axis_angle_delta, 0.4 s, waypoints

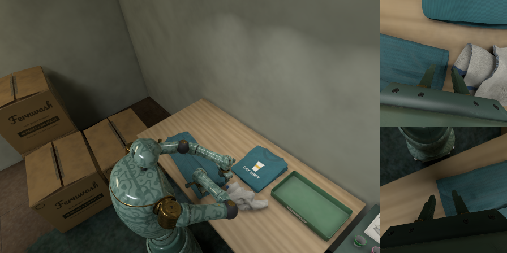R 333 -19 61, 0 10 -99, 5 99 10, 40. L 522 -26 61, 0 11 -99, -5 -99 -11, 40. Base. Camera 7 -805 1428, 29 68 -67, 85 -51 -14

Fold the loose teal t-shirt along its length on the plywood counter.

right position: -0.1 -0.1 -4.6; rotation: 0.63 -0.77 0.10 0.5
left position: 0.2 0.2 -4.5; rotation: 0.49 -0.49 -0.72 0.7
base: 0.0 0.0 0.0
